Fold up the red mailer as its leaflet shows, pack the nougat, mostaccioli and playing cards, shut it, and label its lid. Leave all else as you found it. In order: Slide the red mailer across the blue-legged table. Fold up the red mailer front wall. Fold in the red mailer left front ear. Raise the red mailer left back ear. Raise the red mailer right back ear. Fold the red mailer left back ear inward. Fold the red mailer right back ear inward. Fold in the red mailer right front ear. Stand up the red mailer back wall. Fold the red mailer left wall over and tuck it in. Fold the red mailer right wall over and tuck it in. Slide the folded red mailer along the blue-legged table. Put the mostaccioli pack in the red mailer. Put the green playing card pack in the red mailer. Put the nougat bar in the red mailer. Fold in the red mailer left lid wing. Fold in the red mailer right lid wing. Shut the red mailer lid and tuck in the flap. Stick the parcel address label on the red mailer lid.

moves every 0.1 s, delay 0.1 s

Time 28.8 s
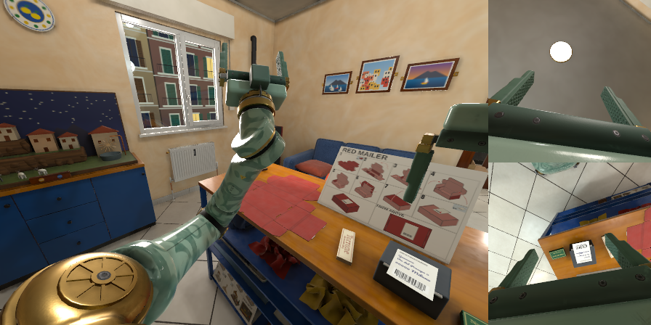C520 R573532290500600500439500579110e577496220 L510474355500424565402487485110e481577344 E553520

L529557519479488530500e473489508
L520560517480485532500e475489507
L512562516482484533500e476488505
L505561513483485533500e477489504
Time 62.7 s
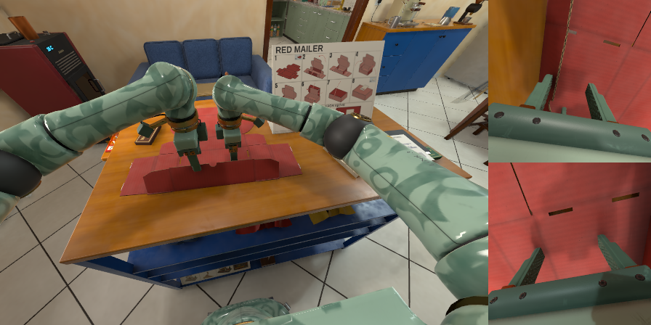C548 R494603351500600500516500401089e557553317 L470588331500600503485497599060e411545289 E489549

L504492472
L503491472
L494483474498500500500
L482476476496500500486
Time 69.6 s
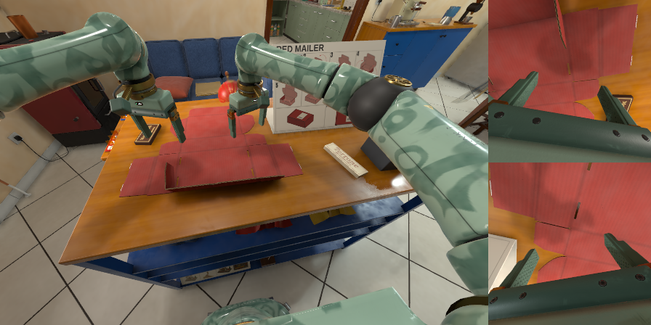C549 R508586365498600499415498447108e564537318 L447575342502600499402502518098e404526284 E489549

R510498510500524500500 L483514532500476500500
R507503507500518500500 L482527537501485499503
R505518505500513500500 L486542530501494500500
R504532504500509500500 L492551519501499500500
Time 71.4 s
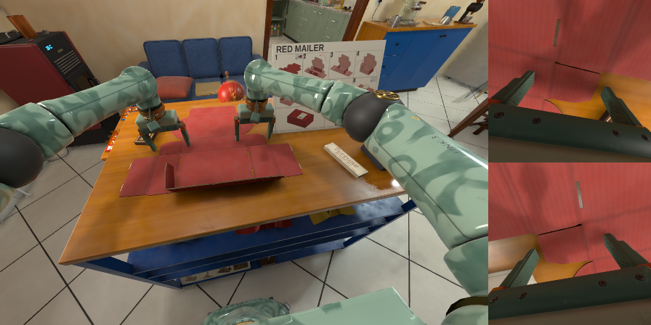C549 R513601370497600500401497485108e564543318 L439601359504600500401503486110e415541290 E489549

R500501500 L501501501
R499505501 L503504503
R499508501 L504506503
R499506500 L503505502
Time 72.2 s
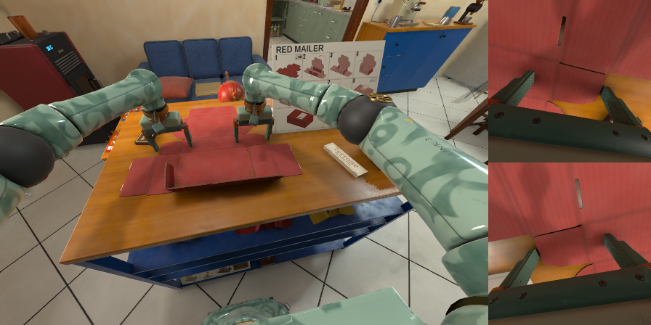C549 R512603371498600500401498485108e562544318 L440602361502600500401502485110e418542292 E489549

R493501499 L507501501
R495500499 L507500501
R494500498
hold
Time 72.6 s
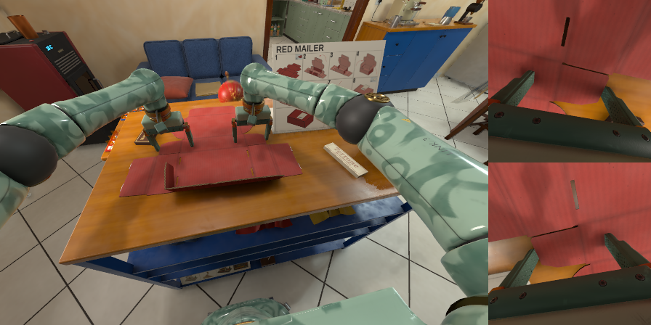C549 R511603371498600500401498486109e561544318 L441602361501600500401501485110e419542292 E489549

hold
R495500498
R496500498500500502500
R496498498 L506498500
R495496498 L506496500
R495493498 L506494500
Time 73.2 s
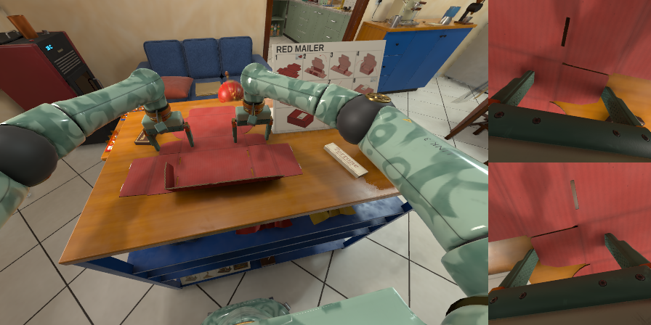C549 R511603371498600500401498486110e561544318 L441602361501600500401501485110e419542292 E489549

R494492498 L506492500
R493491498 L507491500
R492490497 L508490500
R491488497 L510488500
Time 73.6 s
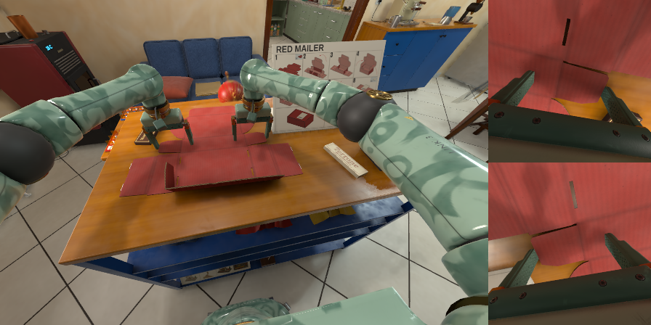C549 R511600371499600500401499486110e561542318 L442599361501600500401501485110e419540292 E489549

R489486497 L512486501
R486484496 L515485502
R483485496499500503489 L517485502500500497489
R482486496499500505500 L519486502500501495500
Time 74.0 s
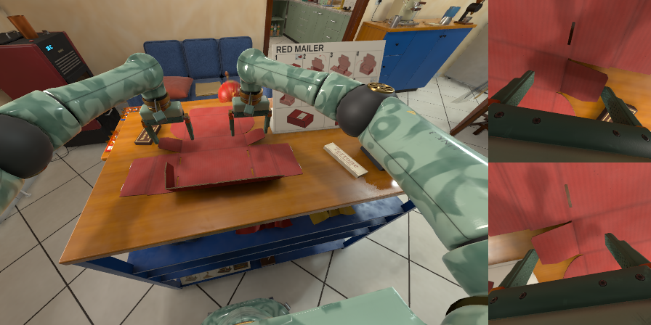C549 R509594371499600500401499486110e559539318 L444593362500600500401500485110e421537293 E489549

R480488495499499508473 L521489502501501492475
R483493496498499512500 L518493503502500487500
R482500497496500516477 L518501503502501483477
R486503499496500518500 L512501504503500482500
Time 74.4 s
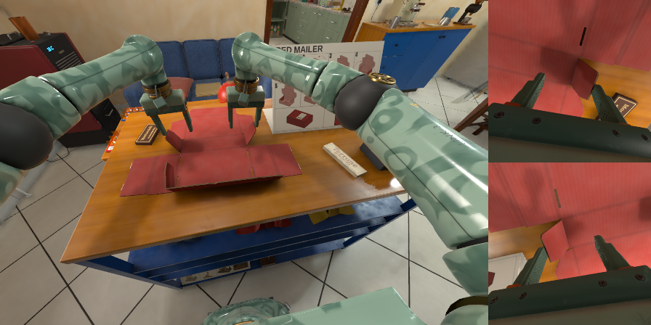C548 R503586370493600500401493485077e557536319 L449586363507600501401507485077e423534294 E489549

R488499497497500518483 L512498501503500482484
R487502495498500518500 L513501499503500483500
R486507498498500517495 L513507501503500484494
R486512499498500515500 L514512503502500485500
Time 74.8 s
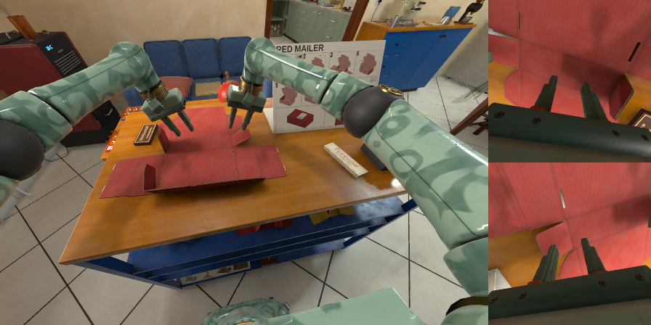C549 R497587369468595495406467486038e564542318 L455587363532595505406533486039e417539291 E489549

R486515498498500513500 L515515503502500487500
R487515497499500508500 L513515501502499492500
R489514497 L510515501
R493512498 L506512500
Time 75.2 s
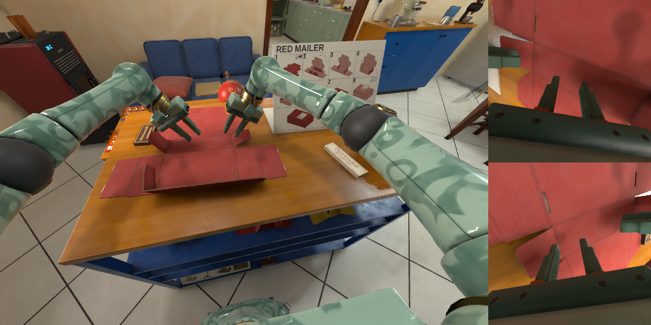C549 R491594368451587493414451487033e565550317 L461593364549587507414549487033e415546290 E489549

R497510499 L504509500
R499505499 L501505500
R500499499 L500500499
R503492500500500498500 L498492498500501502500
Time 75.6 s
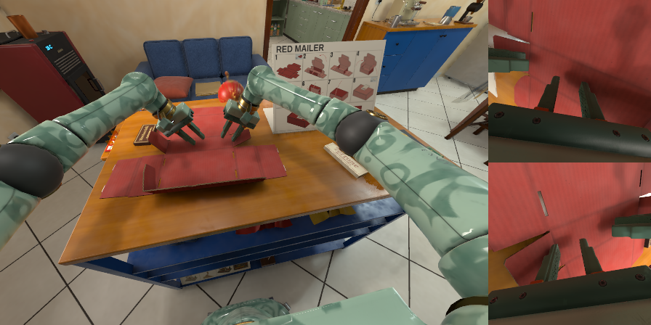C549 R489598367451587493414450487033e563552317 L463597364549587508414550487033e417549290 E489549

R505486500500500496505 L496486498499501505506
R509482500501500491500 L491482498498500509500
R514481501502500486511 L486481498498500513510e504476504
R518482502503500484500 L482483497497500516500
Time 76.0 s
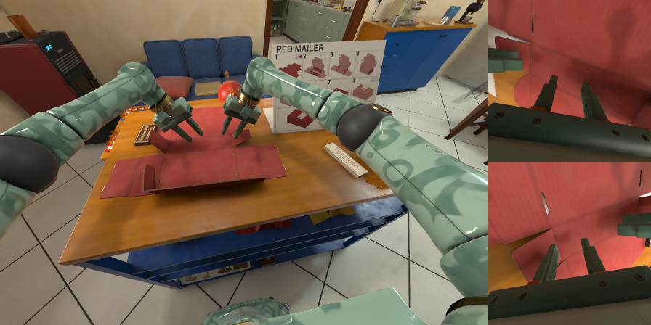C549 R491593368457590493411457487038e563547317 L461592364543590506411543487039e417544291 E489549

R521485503503500482506 L480485495497500518506
R524488503503500483500 L478487495497500517500
R522487502503500484505 L478487495497500516505
R514481497502500485500 L488481493498500515500
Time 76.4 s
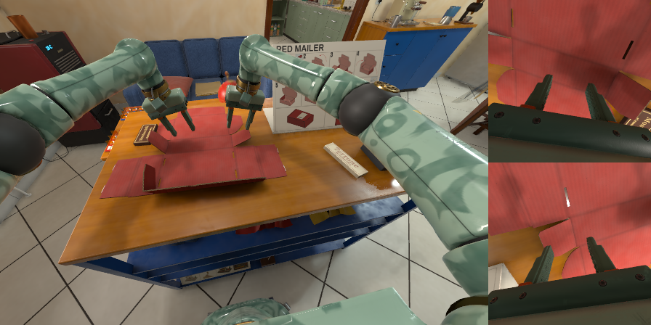C549 R501586369481598498403481486056e560538318 L452585362519598503403519485055e420535292 E489549

R504476491501500487500 L499476491498500513500
R501483492501500491500 L502483493499501508500
L501494497
L500500499499500501500
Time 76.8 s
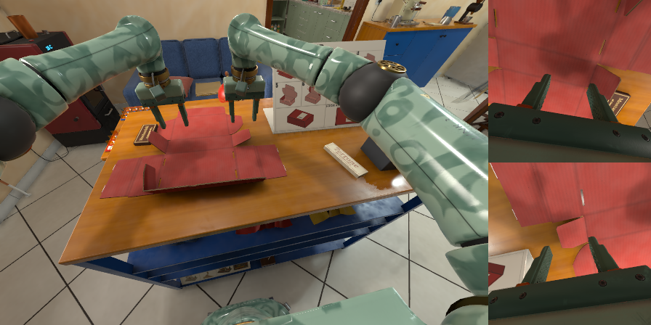C549 R504578367500600500401500486061e556531318 L449577360500600501401500485060e422528292 E489549

R499500500
hold
hold
R500499499
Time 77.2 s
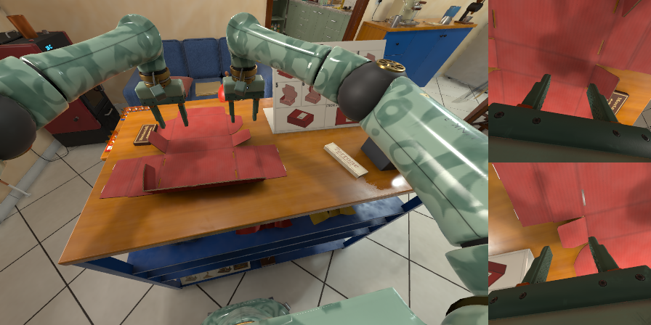C549 R504578367500600500401500486061e556531317 L449577359499600500401499485060e423528292 E489549

R498499497500496500500 L489501500500500499523
R496498492500488500500 L470501499501500498500
R493498488500483500500e503498500 L457502498501500498525
R492498487500482500500 L455504498501500498500
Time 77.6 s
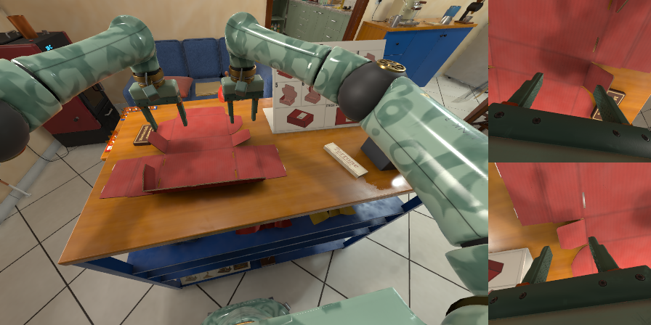C549 R503578366500600500403500477061e556531317 L443578360501600500401501485083e418529291 E489549

R493498487500482500500 L464509499501500498507
R494498488500482500500 L477516499
R494498488500481500500 L487526499
R493498488500482500500 L496537500
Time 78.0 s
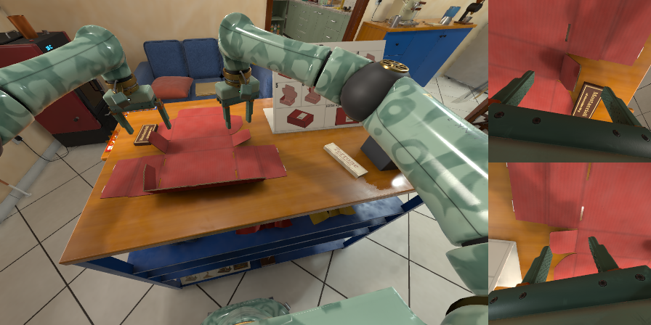C549 R500577360500600500413500451061e558531318 L427582359504600501401504486109e410533288 E489549

R493498488500482500503 L500539500
R493498488500481500500 L501532500
R493498487500482500500 L501519499
R493498487499482500500 L501507499
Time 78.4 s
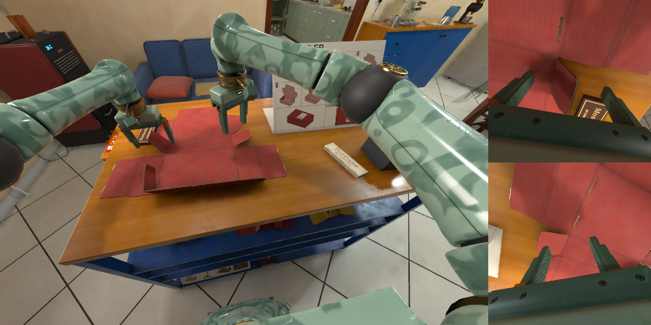C549 R497577355500600501431501428064e558532318 L426598359504600501401504486109e410541288 E489549

R493498487499482500500
R493498488500482500500
R493498488500482500500
R493498487500481500500
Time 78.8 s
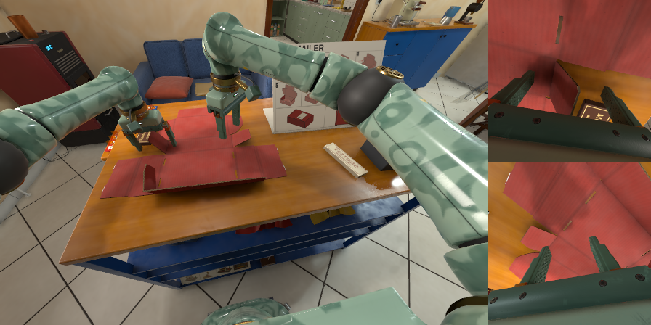C549 R493576350500600500454500411064e557533318 L426600359504600501401504486109e410542288 E489549

R493498487500481500500
R493498488500482500500
R493498488500482500503
R493498487500482500500
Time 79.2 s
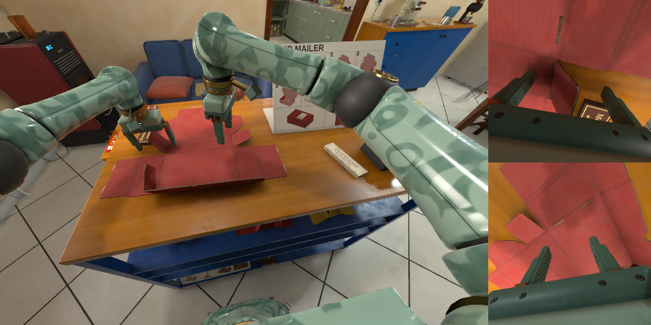C549 R490575345500600500481500402064e556535318 L426600359504600501401504486109e410542288 E489549

R494498489500484500500
R495499492500488500500
R496508493500490500500
R497522494500492500500e499523499
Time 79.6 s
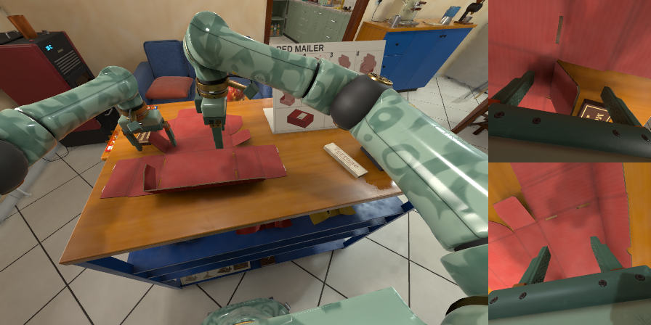C549 R487575340500600500505500400067e554536318 L426600360504600501401504486109e410542288 E489549

R498536496500495500500
R499547498500497500500
R500545499
R500535499
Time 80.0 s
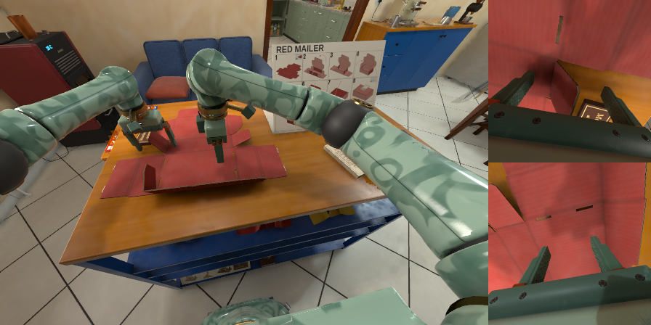C549 R486590339500600500514500401067e554548317 L426600360504600501401504486109e410542288 E489549

R500522499
R501509500
hold
hold
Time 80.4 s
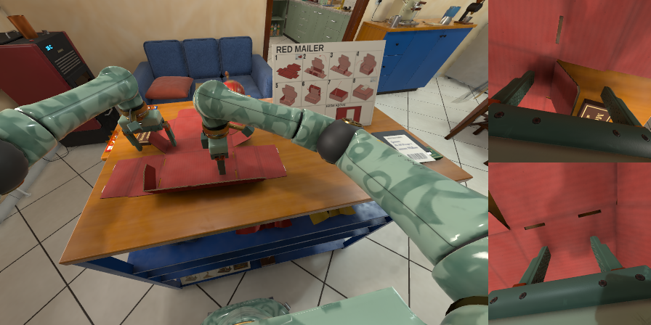C549 R486601339500600500514500401067e554556315 L426600360504600501401504486109e410542288 E489549

R500499499
hold
R500499499
hold
R500499499
hold
R500499499
hold
R500500499
R500508500
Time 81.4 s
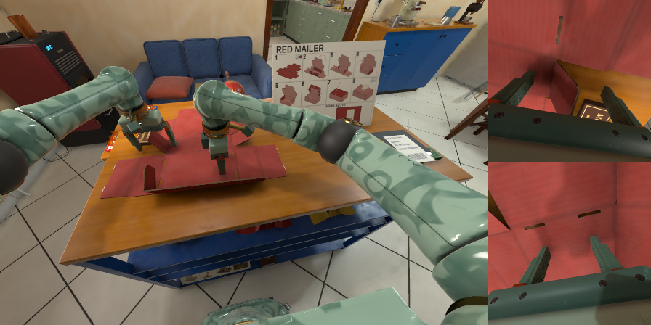C549 R486601338500600500514500401067e554555315 L426600360504600501401504486109e410542288 E489549

R500515500
R500515500
R500516500
hold
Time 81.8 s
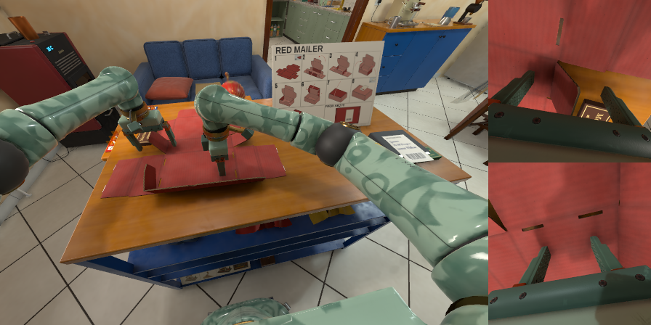C548 R486603339500600500514500401067e553557316 L426600360504600501401504486109e410542289 E489549

R500515500
hold
hold
L507499502500500498500
L515496504500500496500
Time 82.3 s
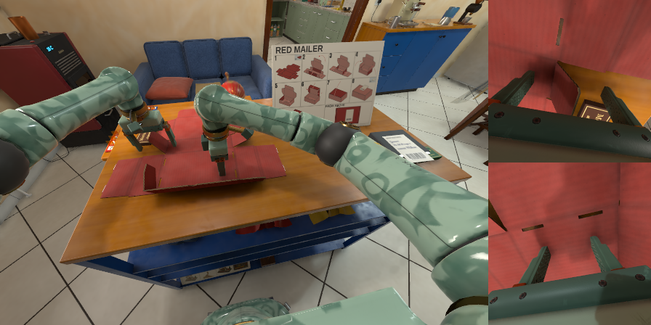C548 R486603339500600500514500401067e553557316 L426600360504600501401504486109e410542289 E489549

L517491504500500496500
L516486504500500496490
L513482503500500495500
L512478503500500495469
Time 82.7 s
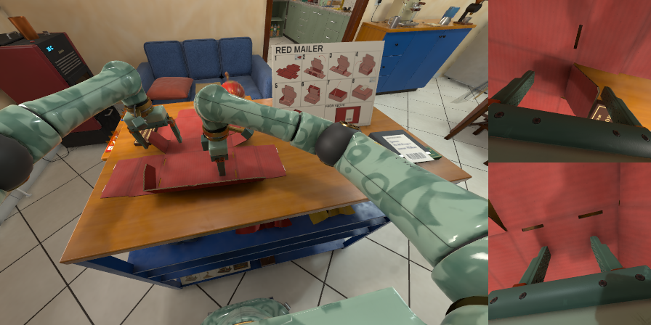C548 R486603339500600500514500401067e553557316 L433596361509600501401509486108e412541290 E489549

L510478504501500495500e501486501
L509482503501500495478
L509489503501500491500
L509498503502500486484
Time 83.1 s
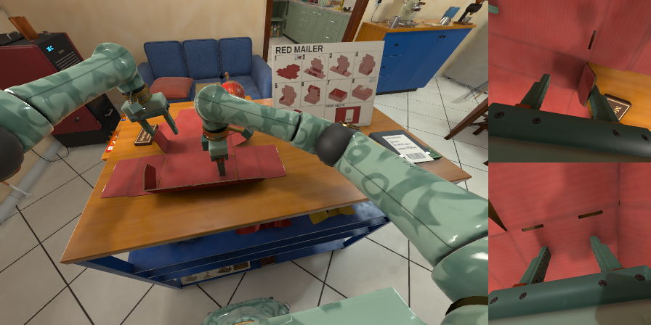C548 R486603339500600500514500401067e553557316 L438587361517599503402517486054e412536290 E489549

L510505504502500484500
L512509504502500484494
L514513504502500485500
L514516503502500487500
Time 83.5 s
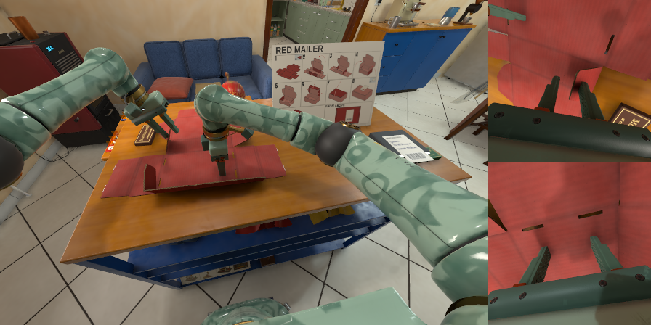C548 R486603339500600500514500401067e553557316 L444588362538592505409539487033e410541289 E489549

L513518503501500492500
L510517503
L507514502
L503510502
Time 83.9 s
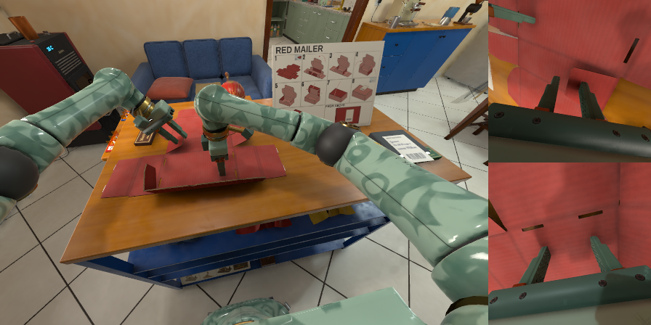C548 R486603339500600500514500401067e553557316 L449595363549587507414550488033e410547288 E489549

L501507502
L500502501
L498494501500500502500
L494487501499500504506
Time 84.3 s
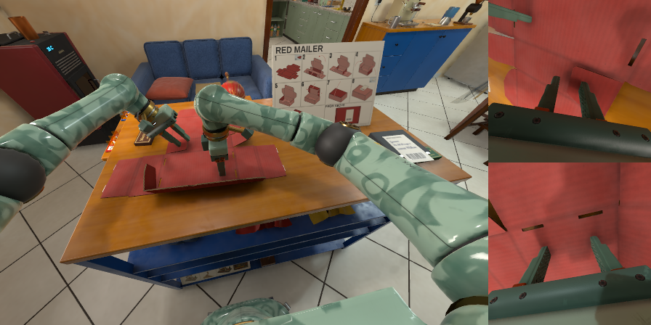C548 R486603339500600500514500401067e553557316 L450597363549587507414550488033e411549288 E489549

L490484500498500509500
L486483499498500514511
L482485499497500516500
L478487498497500517505
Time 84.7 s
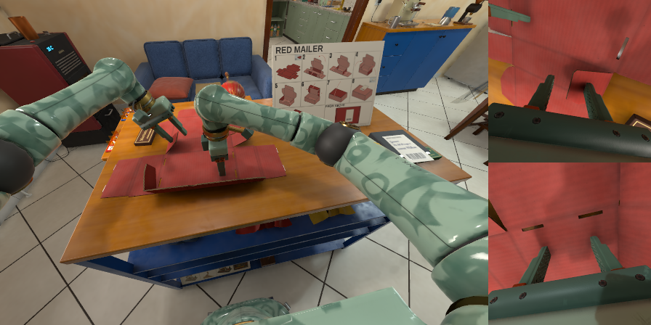C548 R486603339500600500514500401067e553557316 L446590363537593506408537487050e411542289 E489549

L476489498497500517500
L477489497497500516506
L487483495497501515500
L498477493498501513500
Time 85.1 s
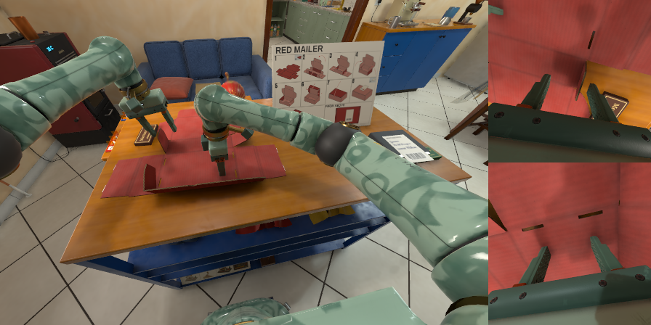C548 R486603339500600500514500401067e553557316 L436584361513599502402513486061e412535290 E489549

L502485495498500508500
L500497499
L499501502
hold
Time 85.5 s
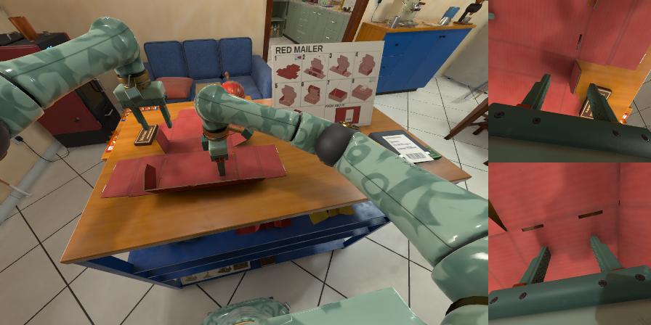C548 R486603339500600500514500401067e553557316 L436578359500600500401500486061e414530290 E489549

hold
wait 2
L499502502
L499503503
hold
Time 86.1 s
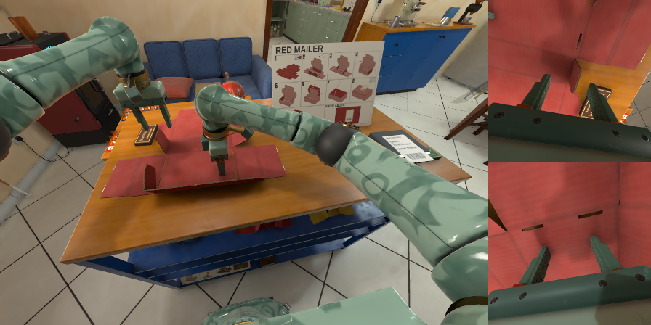C548 R486603339500600500514500401067e553557316 L436578359500600500401500486061e414530290 E489549

hold
R499499501
R500487501
R500474499
